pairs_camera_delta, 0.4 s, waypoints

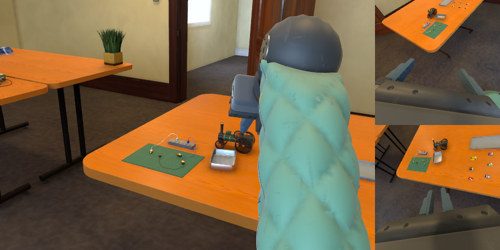R 112 2 575, -7 39 92, 99 12 3, 18. L -547 -73 812, 75 50 43, 4 63 -78, 110. Camera 466, 1 -93 -35

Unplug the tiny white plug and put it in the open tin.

R: position x=-55 y=-22 z=+139 rotation rx=-4.1 ry=+8.9 rz=+1.8 | L: position x=-1 y=+0 z=+1 rotation rx=+0.0 ry=+0.1 rz=-0.1
